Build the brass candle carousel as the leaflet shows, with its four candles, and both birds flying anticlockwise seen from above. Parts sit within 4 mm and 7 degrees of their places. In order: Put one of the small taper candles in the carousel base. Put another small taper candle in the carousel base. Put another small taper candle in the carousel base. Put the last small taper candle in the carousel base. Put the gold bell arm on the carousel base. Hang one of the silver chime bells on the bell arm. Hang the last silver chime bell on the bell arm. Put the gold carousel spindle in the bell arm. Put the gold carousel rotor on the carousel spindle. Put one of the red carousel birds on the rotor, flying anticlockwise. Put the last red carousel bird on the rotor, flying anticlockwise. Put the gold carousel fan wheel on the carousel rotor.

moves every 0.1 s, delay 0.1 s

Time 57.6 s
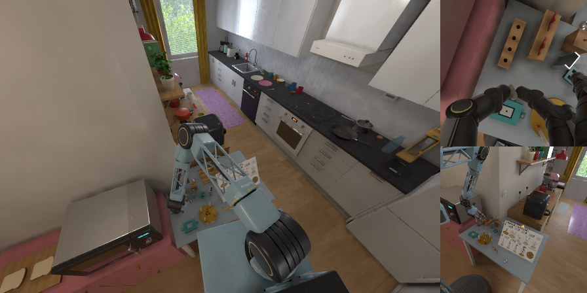C547 R425786356482595526573495568006t500484675i530598676m500513678r470595676e470616375

R552501479500504500500
R554501485500504500500
R556501492500504500500
R557501498500503500500
R557501502500503500500
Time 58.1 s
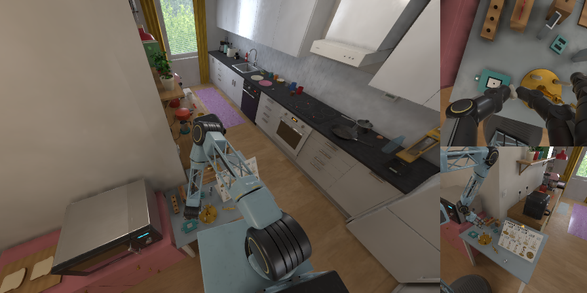C547 R452786348483595527577495564006t500484675i530598676m500513678r470595676e485622384

R556501506500503499500
R556502509499503499500
R553509510500503500500
R551518511500503500500
R542529509500503500500
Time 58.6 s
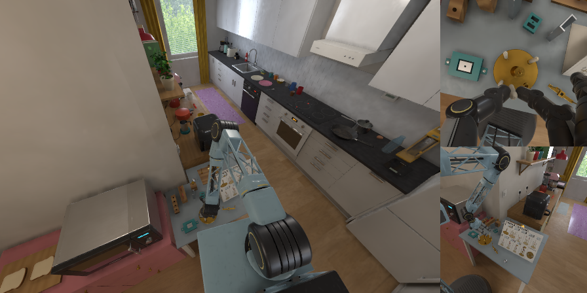C547 R479789351485595527580496560006t500484675i530598676m500513678r470595676e506626393

R530536508
R518537503500502500500
R509532502
R503524501
R501516500500501499500
